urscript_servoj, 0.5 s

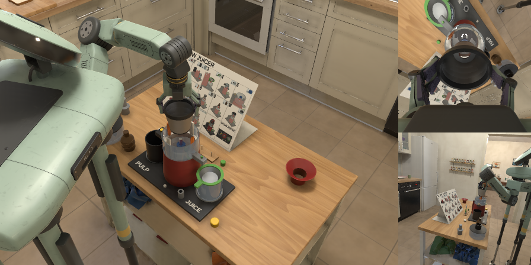R joints -17 121 55 123 52 105 -135, 413 -248 330, 17 6 -98, -30 95 0, 99. Torso joints 618. Base. Camera -441 -549 1100, 69 19 -70, 26 -97 -1
servoj([-0.3010, 2.1101, 0.9614, 2.1432, 0.9135, 1.8333, -2.3543])
rq_move(44)
set_torso([0.618])
set_base([0.000, 0.000, 0.0000])

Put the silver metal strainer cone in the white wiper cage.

servoj([-0.3064, 2.0656, 1.0158, 2.2285, 0.9668, 1.7656, -2.3869])
rq_move(58)
set_torso([0.619])
set_base([0.000, 0.000, 0.0002])
